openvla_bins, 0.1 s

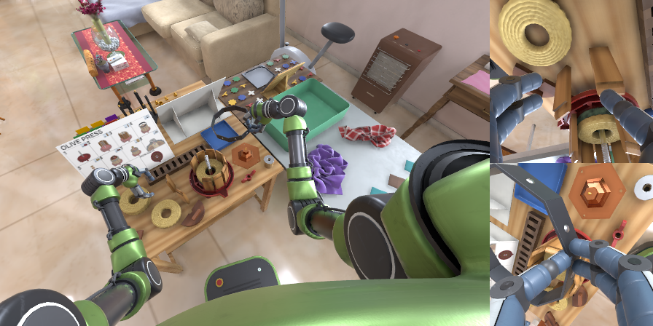R 27 -152 854, -31 28 91, 85 52 13, 0, tips 0 -7 145, 12 7 146, -12 7 146. L -412 102 881, 30 44 84, -7 -87 49, 56, tips 0 37 146, 12 -36 147, -12 -36 146. Base. Camera 1757, 0 -51 -86

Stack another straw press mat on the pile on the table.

128 128 128 128 128 128 0 128 128 128 128 128 128 128 128 128 144 120 127 128 135 140 114 128 128 128 128 128 128 128 128 128 128 128 128
